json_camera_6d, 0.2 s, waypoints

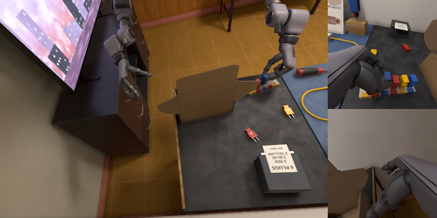R -87 -100 702, 86 50 12, -41 80 -43, 96, tips 15 -12 123, 26 105 124, 5 106 125, -16 106 122, -40 102 103. L 446 -142 724, -46 59 66, -42 -80 43, 6, tips 15 -32 124, 22 -61 125, 5 -45 63, -12 -43 56, -28 -40 51. Base. Camera 700, -20 -51 -83
{"right": {"position": [-0.087, -0.100, 0.702], "rotation": [0.307, -0.320, -0.896, -0.412, 0.804, -0.429], "gripper": 0.096, "thumb": [0.015, -0.012, 0.123], "index": [0.026, 0.105, 0.124], "middle": [0.005, 0.106, 0.125], "ring": [-0.016, 0.106, 0.122], "little": [-0.040, 0.102, 0.103]}, "left": {"position": [0.446, -0.142, 0.724], "rotation": [-0.784, 0.084, -0.615, -0.422, -0.799, 0.428], "gripper": 0.006, "thumb": [0.015, -0.032, 0.124], "index": [0.022, -0.061, 0.125], "middle": [0.005, -0.045, 0.063], "ring": [-0.012, -0.043, 0.056], "little": [-0.028, -0.040, 0.051]}, "base": [0.000, 0.000, 0.000]}

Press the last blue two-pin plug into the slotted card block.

{"right": {"position": [-0.087, -0.100, 0.702], "rotation": [0.307, -0.321, -0.896, -0.412, 0.804, -0.429], "gripper": 0.096, "thumb": [0.015, -0.012, 0.123], "index": [0.026, 0.105, 0.124], "middle": [0.005, 0.106, 0.125], "ring": [-0.016, 0.106, 0.122], "little": [-0.040, 0.102, 0.103]}, "left": {"position": [0.447, -0.140, 0.729], "rotation": [-0.784, 0.084, -0.614, -0.421, -0.799, 0.428], "gripper": 0.000, "thumb": [0.018, -0.045, 0.120], "index": [0.021, -0.048, 0.120], "middle": [0.005, -0.044, 0.063], "ring": [-0.012, -0.043, 0.056], "little": [-0.027, -0.040, 0.051]}, "base": [0.000, 0.000, 0.000]}
